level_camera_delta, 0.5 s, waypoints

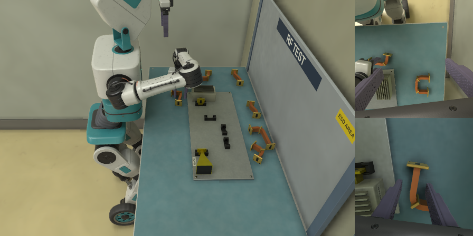R 30 979 1279, 0 100 0, -98 0 21, 48. L -59 676 1468, 0 100 0, -13 0 99, 128. Base. Camera 1019, 1 67 74, 100 -1 0

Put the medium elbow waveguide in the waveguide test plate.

R500519500500500500500 L500500500 B500500500
